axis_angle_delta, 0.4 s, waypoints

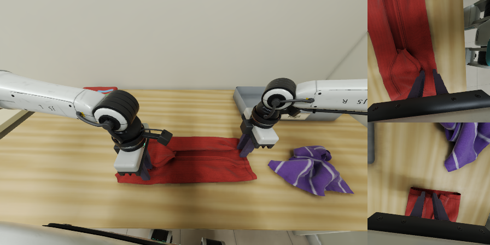R 443 -174 23, 2 0 -100, -99 -14 -2, 25. L 304 158 38, -2 -1 -100, -99 -14 2, 27. Base. Head 9 46. Camera 150 12 449, 69 10 -72, 15 -99 0

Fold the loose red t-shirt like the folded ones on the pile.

right position: 1.1 -0.4 6.5; rotation: -0.20 0.98 -0.04 1.0
left position: 1.3 -0.3 6.1; rotation: -0.01 -1.00 -0.02 0.8
base: 0.0 0.0 0.0
